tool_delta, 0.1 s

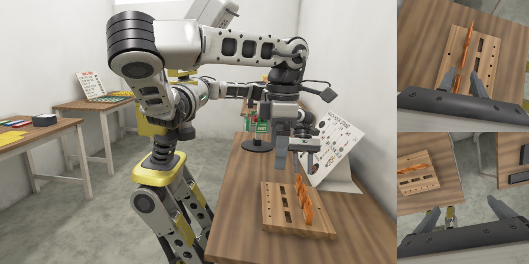R 175 207 486, 0 100 0, -22 0 -97, 110. L 389 416 794, -10 86 -50, -98 0 20, 36. Base. Camera 1277, 0 31 95, 100 1 0

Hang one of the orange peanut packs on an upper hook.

R500500500 L496498529499499503500 B500500500
